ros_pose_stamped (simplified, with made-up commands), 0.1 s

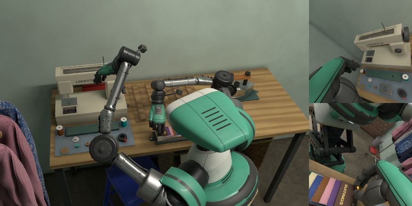R 403 -126 858, -1 2 -100, -63 78 2, 7, tips 15 34 125, 24 54 126, 7 57 125, -10 42 59, -22 40 54. L 549 26 1156, 0 0 -100, -100 0 0, 96, tips 15 12 123, 21 -106 124, 4 -106 125, -13 -107 122, -28 -104 102. Base. Camera -176 752 1986, 43 -61 -67, -80 -60 4
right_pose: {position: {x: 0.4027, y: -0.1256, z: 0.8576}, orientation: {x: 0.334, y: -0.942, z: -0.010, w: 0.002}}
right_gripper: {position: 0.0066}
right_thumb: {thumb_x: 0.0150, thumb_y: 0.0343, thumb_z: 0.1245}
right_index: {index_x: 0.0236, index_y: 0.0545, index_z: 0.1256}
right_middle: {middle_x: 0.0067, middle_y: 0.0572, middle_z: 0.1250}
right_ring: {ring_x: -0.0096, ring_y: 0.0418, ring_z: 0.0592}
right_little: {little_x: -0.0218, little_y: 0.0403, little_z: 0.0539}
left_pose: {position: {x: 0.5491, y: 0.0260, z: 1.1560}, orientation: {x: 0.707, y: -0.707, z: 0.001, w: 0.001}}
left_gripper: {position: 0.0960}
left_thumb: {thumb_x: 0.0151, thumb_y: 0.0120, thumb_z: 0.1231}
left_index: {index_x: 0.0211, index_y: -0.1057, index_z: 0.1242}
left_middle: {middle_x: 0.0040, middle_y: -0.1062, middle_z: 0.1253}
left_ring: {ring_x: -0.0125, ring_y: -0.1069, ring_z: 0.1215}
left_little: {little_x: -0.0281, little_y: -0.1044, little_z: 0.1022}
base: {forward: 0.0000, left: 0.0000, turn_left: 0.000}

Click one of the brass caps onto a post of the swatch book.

right_pose: {position: {x: 0.4042, y: -0.1268, z: 0.8562}, orientation: {x: 0.334, y: -0.942, z: -0.010, w: 0.003}}
right_gripper: {position: 0.0000}
right_thumb: {thumb_x: 0.0151, thumb_y: 0.0394, thumb_z: 0.1233}
right_index: {index_x: 0.0233, index_y: 0.0531, index_z: 0.1251}
right_middle: {middle_x: 0.0064, middle_y: 0.0535, middle_z: 0.1236}
right_ring: {ring_x: -0.0097, ring_y: 0.0419, ring_z: 0.0591}
right_little: {little_x: -0.0216, little_y: 0.0403, little_z: 0.0538}
left_pose: {position: {x: 0.5492, y: 0.0258, z: 1.1559}, orientation: {x: 0.707, y: -0.707, z: 0.001, w: 0.000}}
base: {forward: -0.0001, left: 0.0000, turn_left: 0.000}
